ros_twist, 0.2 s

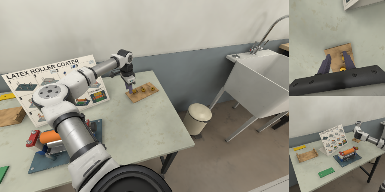R 811 -73 80, 0 0 -100, 96 28 0, 38. Base. Head -15 45. Camera 248 -22 579, 68 -19 -71, -27 -96 0

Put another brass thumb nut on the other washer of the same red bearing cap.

twist: {linear: {x: 0.118, y: -0.105, z: -0.043}, angular: {x: 0.00, y: 0.00, z: 0.21}}
gripper: {position: 0.038}
cmd_vel: {linear: {x: 0.000, y: 0.000}, angular: {z: 0.00}}
head: {pan: 0.00, tilt: 0.00}
